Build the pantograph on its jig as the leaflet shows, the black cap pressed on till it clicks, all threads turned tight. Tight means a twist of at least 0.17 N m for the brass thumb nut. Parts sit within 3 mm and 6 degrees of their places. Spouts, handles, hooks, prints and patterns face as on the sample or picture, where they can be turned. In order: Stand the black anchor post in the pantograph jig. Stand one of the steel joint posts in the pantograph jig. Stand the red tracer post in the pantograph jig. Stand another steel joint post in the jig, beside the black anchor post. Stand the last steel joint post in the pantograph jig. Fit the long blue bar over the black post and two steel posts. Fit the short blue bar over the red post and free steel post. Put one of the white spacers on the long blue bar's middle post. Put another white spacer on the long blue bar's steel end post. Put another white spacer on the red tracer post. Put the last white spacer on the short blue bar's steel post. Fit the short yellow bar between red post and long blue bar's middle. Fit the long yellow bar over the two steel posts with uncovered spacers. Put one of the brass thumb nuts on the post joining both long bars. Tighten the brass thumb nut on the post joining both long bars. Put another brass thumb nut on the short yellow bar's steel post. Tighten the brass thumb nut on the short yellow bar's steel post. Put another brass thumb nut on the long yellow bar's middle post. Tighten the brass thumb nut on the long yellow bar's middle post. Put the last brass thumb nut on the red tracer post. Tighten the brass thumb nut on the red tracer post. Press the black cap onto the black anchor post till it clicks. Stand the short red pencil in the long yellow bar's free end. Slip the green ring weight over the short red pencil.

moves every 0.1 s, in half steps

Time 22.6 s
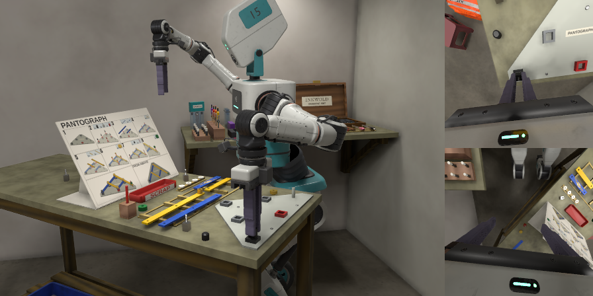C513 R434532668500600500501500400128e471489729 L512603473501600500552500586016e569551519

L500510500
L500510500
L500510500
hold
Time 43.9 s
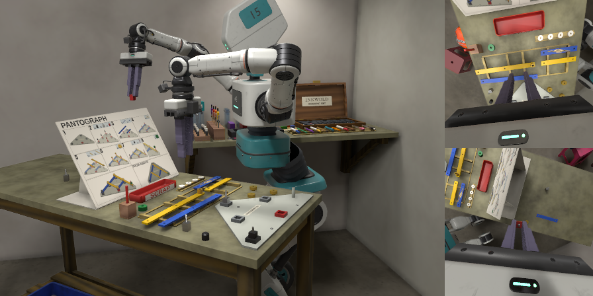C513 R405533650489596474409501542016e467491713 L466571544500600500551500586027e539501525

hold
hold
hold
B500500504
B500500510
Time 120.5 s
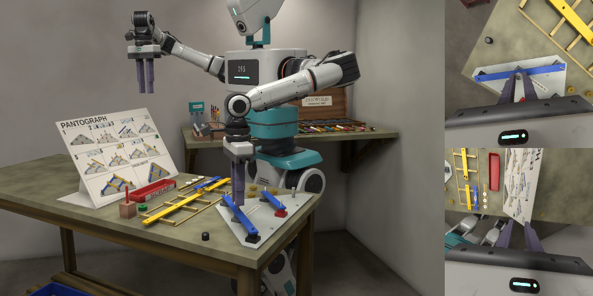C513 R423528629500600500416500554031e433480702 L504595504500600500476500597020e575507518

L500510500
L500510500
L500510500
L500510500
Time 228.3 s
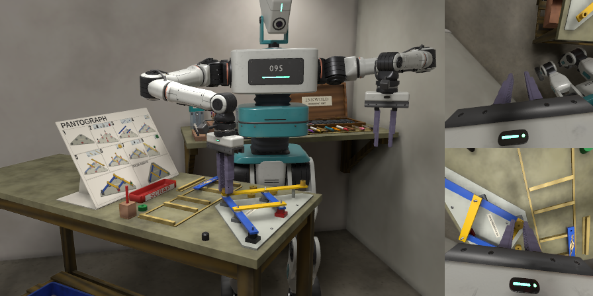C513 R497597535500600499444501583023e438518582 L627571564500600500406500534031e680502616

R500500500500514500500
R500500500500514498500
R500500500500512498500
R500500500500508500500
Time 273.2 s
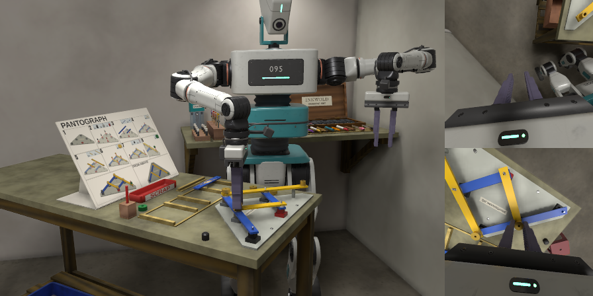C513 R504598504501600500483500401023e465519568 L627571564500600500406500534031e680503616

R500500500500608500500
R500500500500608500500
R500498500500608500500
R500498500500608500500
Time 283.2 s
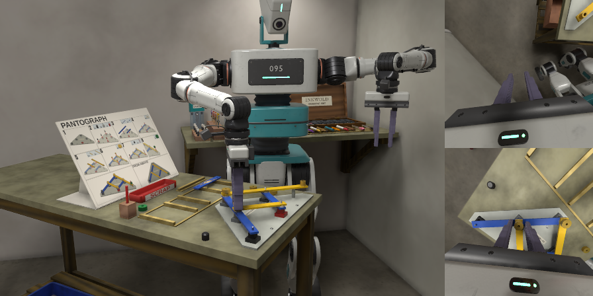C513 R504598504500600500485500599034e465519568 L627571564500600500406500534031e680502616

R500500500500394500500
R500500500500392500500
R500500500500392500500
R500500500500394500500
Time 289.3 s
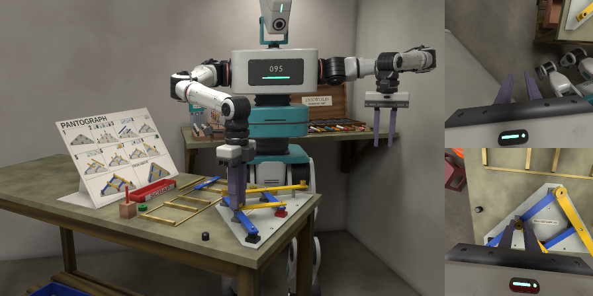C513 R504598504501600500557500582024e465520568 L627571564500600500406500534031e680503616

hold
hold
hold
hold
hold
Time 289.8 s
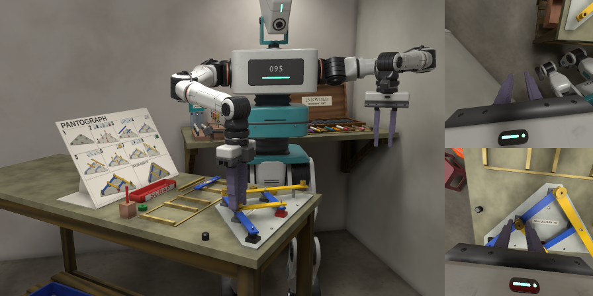C513 R504598504501600500557500582034e465520568 L627571564500600500406500534031e680503616

hold
hold
R500500500500456500500
R500500500500410500500
R500500500500394500500
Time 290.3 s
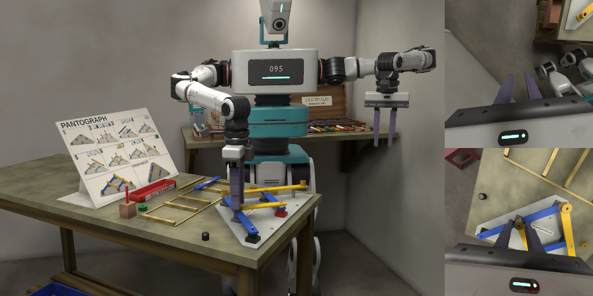C513 R504598504501600500517500598034e465520568 L627571564500600500406500534031e680503616

R500500500500394500500
R500500500498394500500
R500500500498394500500
R498500500500392500500
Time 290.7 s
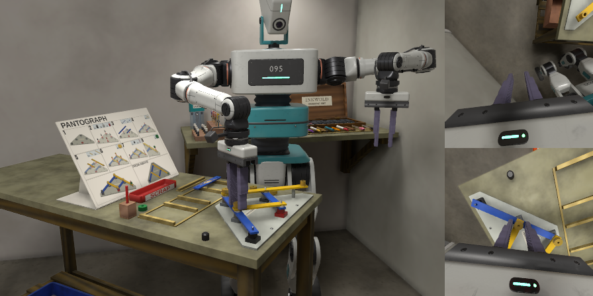C513 R504598504500600500441500581034e465520568 L627571564500600500406500534031e680503616

R500500500500392500500
R502500500500394500500
R500500500498394500500
R500500500498392500500
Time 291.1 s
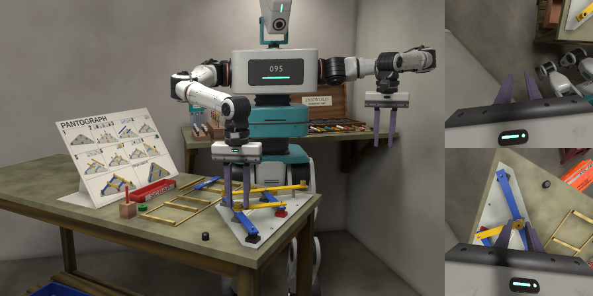C513 R504598504500600500401501514034e465520568 L627571564500600500406500534031e680503616

R498500500500392500500
R500500500500394500500
R500500500500394500500
R500500500500394500500
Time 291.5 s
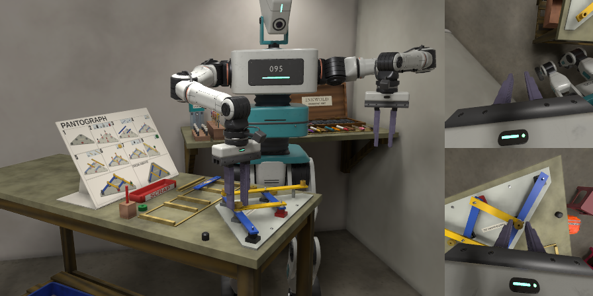C513 R504598504500600500421500438034e465520568 L627571564500600500406500534031e680503616

R500500500500394500500
R500500500500392500500
R500500500498392500500
R500500500498394500500
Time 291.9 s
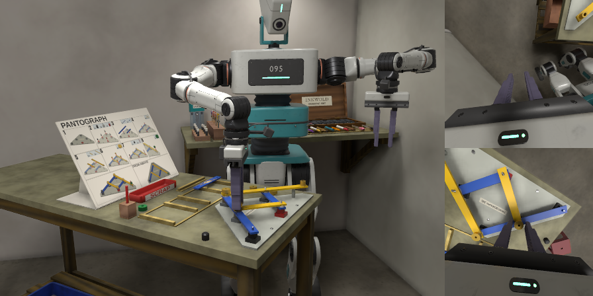C513 R504598504500600499491499400034e465520568 L627571564500600500406500534031e680503616

R500500500500394500500
R500500498500392500500
R500500500500392500500
R500500500500394500500
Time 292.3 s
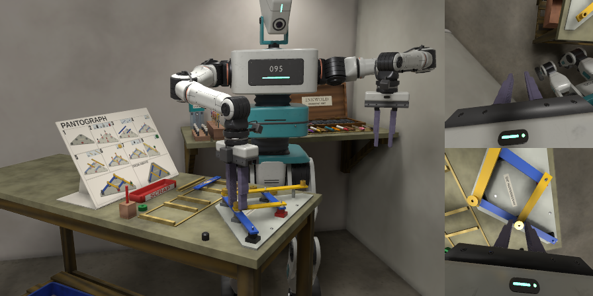C513 R504598504501600500565499424034e465520568 L627571564500600500406500534031e680503616

R500500500500394500500
R500500500500394500500
R500500500500400502500
R500500500500438502500
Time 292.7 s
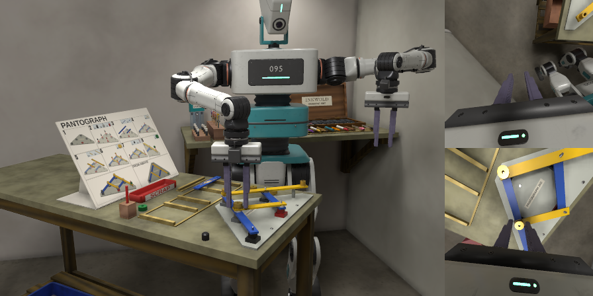C513 R504598504500600500599500488034e465520568 L627571564500600500406500534031e680503616

R500500500500478500500
R500500500
R500500500500500500484
hold
hold
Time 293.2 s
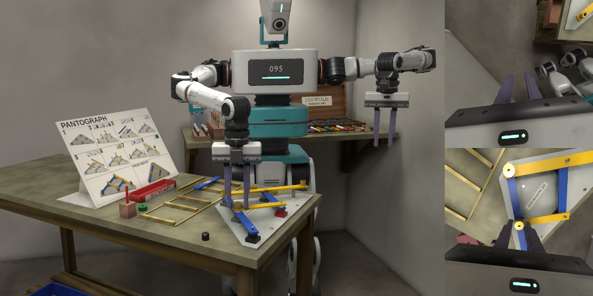C513 R504598504500600500600500492034e465520568 L627571564500600500406500534031e680503616

hold
hold
hold
R500500500500502500500
R500500500500516500500
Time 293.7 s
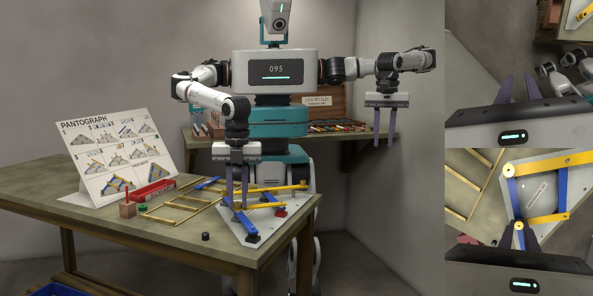C513 R504598504500600500600500492024e465520568 L627571564500600500406500534031e680503616

R500500500500528500500
R500500500500534500500
R500500500500536500500
R500500500500536500500
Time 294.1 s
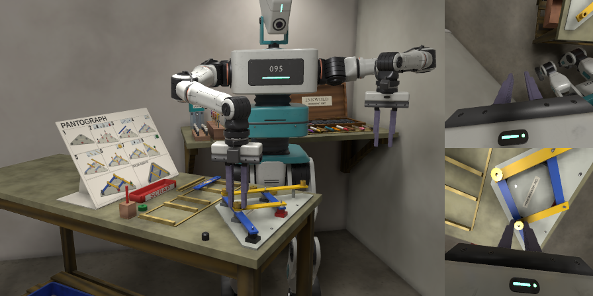C513 R504598504500600500595500468024e465520568 L627571564500600500406500534031e680503616

R500500500500540500500
R500500500500564500500
R500500500500592500500
R500500500500604500500
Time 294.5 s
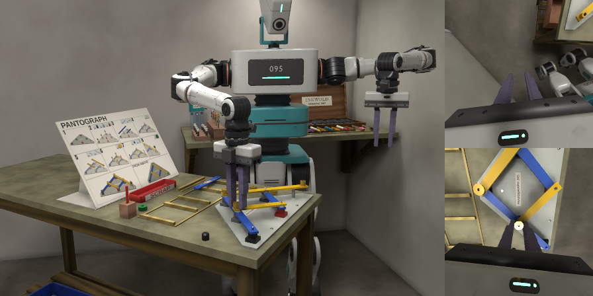C513 R504598504500600500569500427024e465520568 L627571564500600500406500534031e680503616

R500500500500606500500
R500500500500606500500e496492502
R500498500500608500500
R500498500500608500500
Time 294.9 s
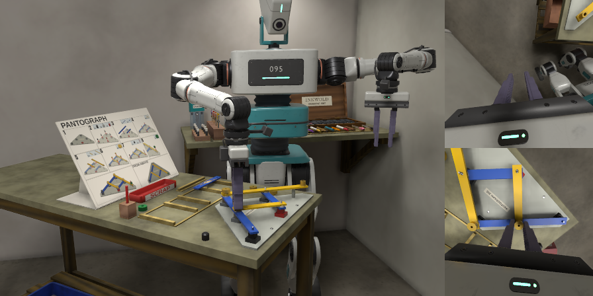C513 R504598504500600500496500400024e465519568 L627571564500600500406500534031e680503616

R500498500500606500500
R500500500500606500500
R500500500500608500500
R500500498500608500500
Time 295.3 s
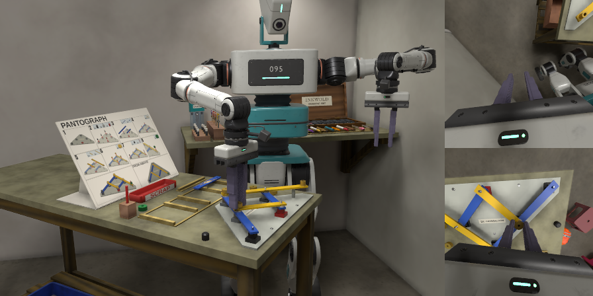C513 R504598504501600500425501434024e465519568 L627571564500600500406500534031e680503616

R500498498500606500500
R500498500500606500500
R500498500500608502500
R500500500500608500500
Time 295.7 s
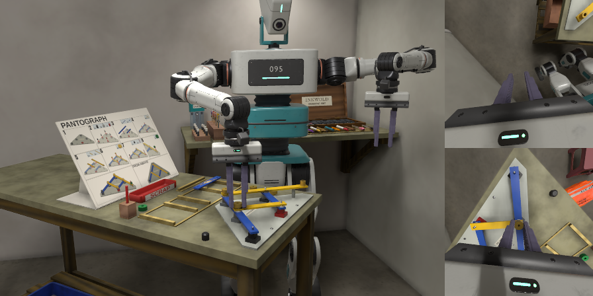C513 R504598504501600500400501498023e465519568 L627571563500600500406500534031e680503616

R500500500500606500500
R500500500500606500500
R500500500500608500500
R500498500500608500500
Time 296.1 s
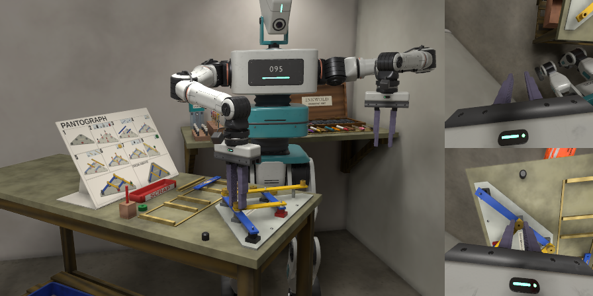C513 R504598504500600500437501578023e465520568 L627571564500600500406500534031e680503616

R500498500502606500500
R500500500502606500500
R500500500500608500500
R498498500500608500500
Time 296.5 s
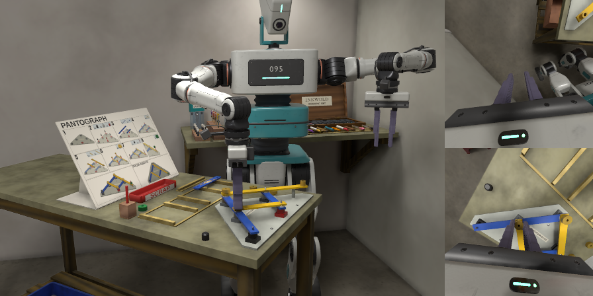C513 R504598504500600500513500599023e465520568 L627571564500600500406500534031e680503616

R498498500500600500511
R498498500500562500500
R498498500500522500500
hold
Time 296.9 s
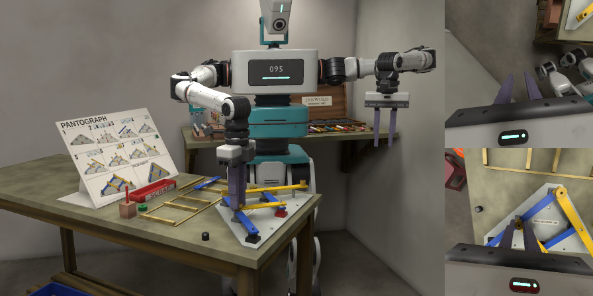C513 R504598504500600500557500582023e465520568 L627571563500600500406500534031e680503616

hold
R502500500
hold
hold
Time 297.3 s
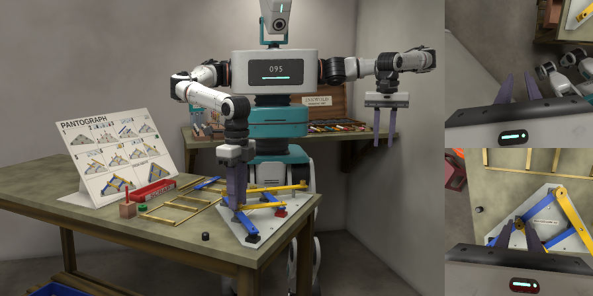C513 R504597504500600500557500582034e465520568 L627571564500600500406500534031e680503616

hold
R500500500500458500500
R500500500500416500500
R500500500500400500500
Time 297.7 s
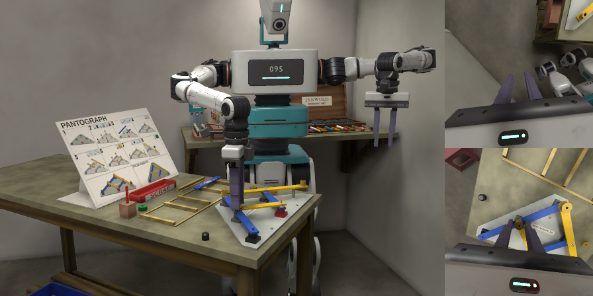C513 R504598504500600500520500598034e465520568 L627571564500600500406500534031e680503616

R500500500500400500500
R500500500500400500500
R500500500500398500500
R500500500498398500500
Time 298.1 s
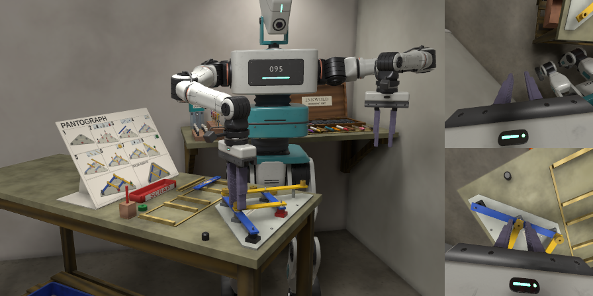C513 R504598504501600500447500585034e465520568 L627571564500600500406500534031e680503616

R500500500498400500500
R500500500500400500500
R500500500500398500500
R500500500500398500500
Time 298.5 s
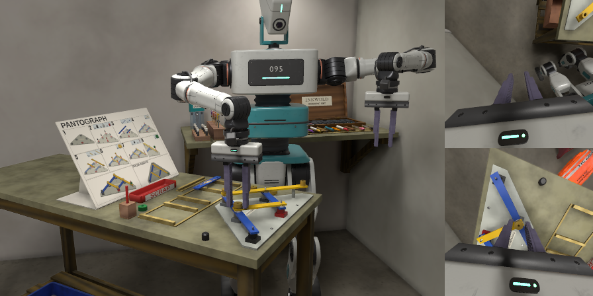C513 R504598504500600500403500525034e465520568 L627571564500600500406500534031e680503616

R500500500498400500500
R500500500498400500500
R500500500500398500500
R500500500500398500500
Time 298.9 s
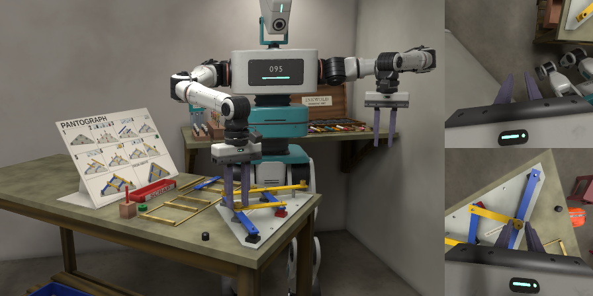C513 R504598504500600500413500451034e465520568 L627571564500600500406500534031e680503616

R500500500500400500500
R500500500500400500500
R500500500500398500500
R500500500500398500500
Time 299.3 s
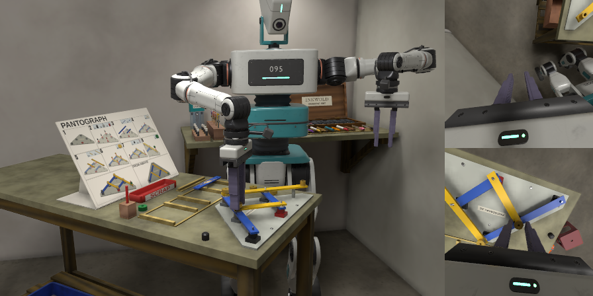C513 R504598504500600500471500404034e465520568 L627571564500600500406500534031e680503616

R500500500500400500500
R500500500500400500500
R500500500500406500500
R500500500500440500500
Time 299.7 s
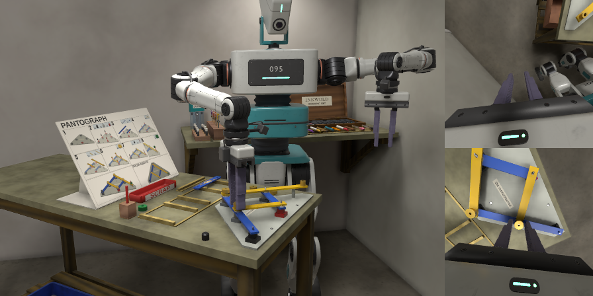C513 R504598504500600500539500408034e465520568 L627571564500600500406500534031e680503616

hold
hold
R500500500500500500466
hold
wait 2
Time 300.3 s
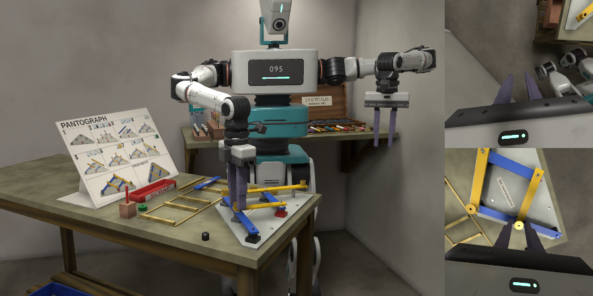C513 R504598504500600500543500410033e465520568 L627571564500600500406500534031e680503616

hold
hold
hold
hold
R500500500500526500500
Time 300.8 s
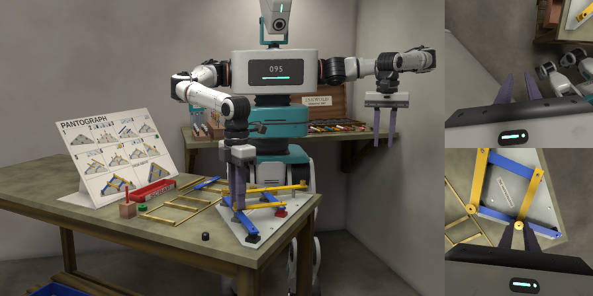C513 R504598504501600500543500410024e465520568 L627571564500600500406500534031e680503616

R500500500500554500500
R500500500500562500500
R500500500500562500500
R500500500500564500500e502492498
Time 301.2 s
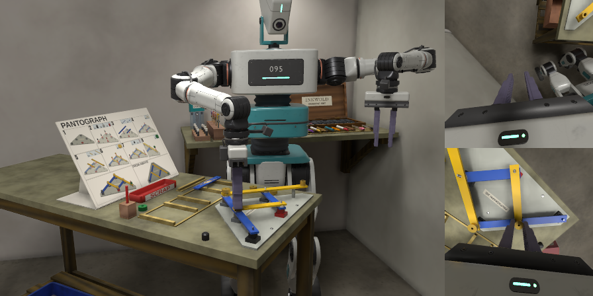C513 R504598504500600500496500400023e465520568 L627571564500600500406500534031e680503616

R500500500500562500500
R500500500500546500500
R500500500500490500500 L500500500
hold
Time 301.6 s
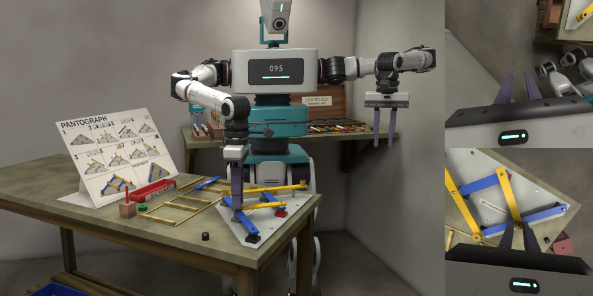C513 R504598504500600500479500402023e465519568 L627571564500600500406500534031e680502616

hold
hold
hold
R500500500500510500500
R500500500500520500500
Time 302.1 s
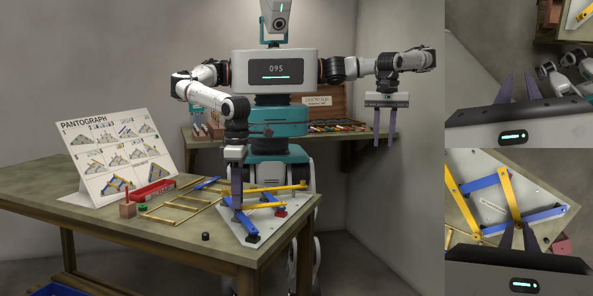C513 R504598504500600500479500402023e465519568 L627571563500600500406500534031e680502616

R500500500500516500500
hold
hold
R500500500500504500511
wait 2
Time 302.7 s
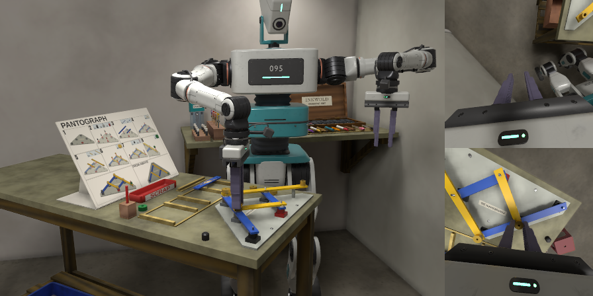C513 R504598504500600500475500403023e465519568 L627571563500600500406500534031e680502616

hold
hold
hold
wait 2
R500500500500500500466
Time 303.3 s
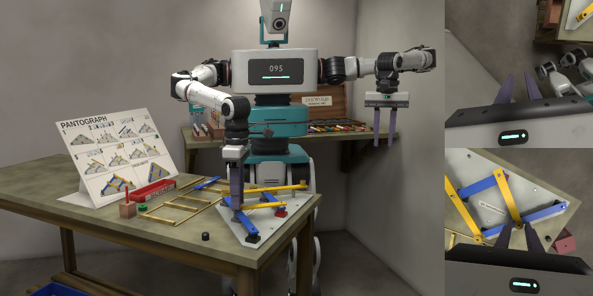C513 R504598504500600500473500404034e465519568 L627571563500600500406500534031e680502616

hold
hold
hold
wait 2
R500500500500508500500
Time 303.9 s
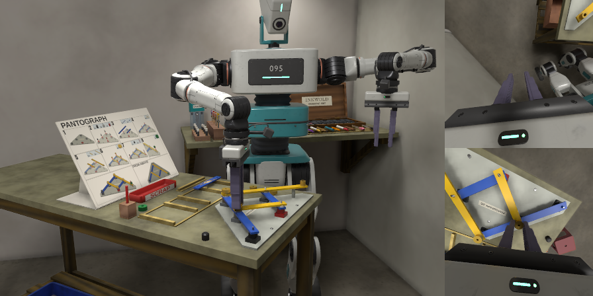C513 R504598504500600500474500404023e465519568 L627571563500600500406500534031e680502616

R500500500500520500500
R500500500500532500500
R500500500500536500500
R500500500500528500500
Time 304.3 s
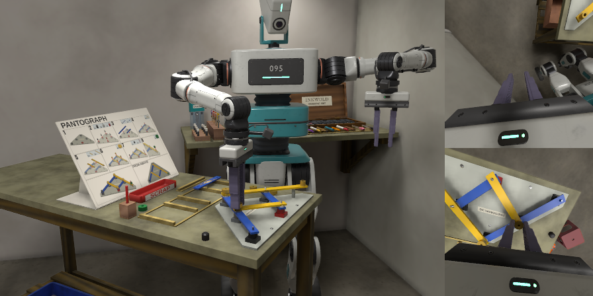C513 R504598504500600500457500410024e465519568 L627571563500600500406500534031e680502616

R500500500500514500500
hold
hold
R500500500500502500510
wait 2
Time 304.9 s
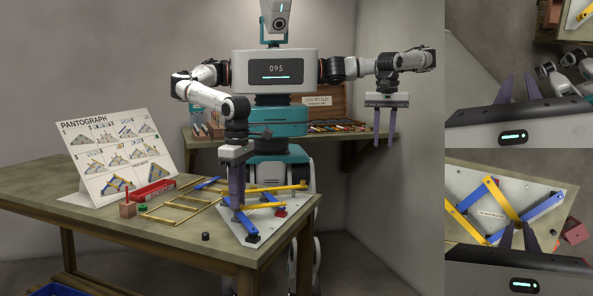C513 R504598504500600500452500412024e465519568 L627571563500600500406500534031e680502616

hold
hold
hold
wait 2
R500484500
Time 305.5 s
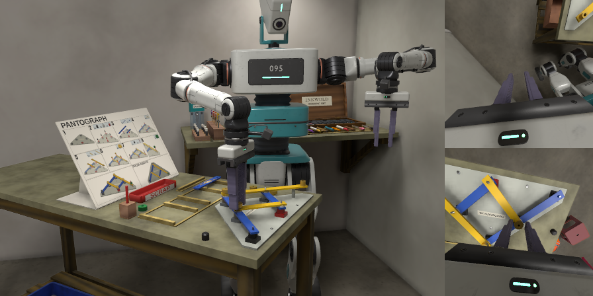C513 R504598504500600500451500413034e465519568 L627571563500600500406500534031e680502616

R500468506500498500500
R508462531500484500500
R515468563500468500503
R518478585500456500500
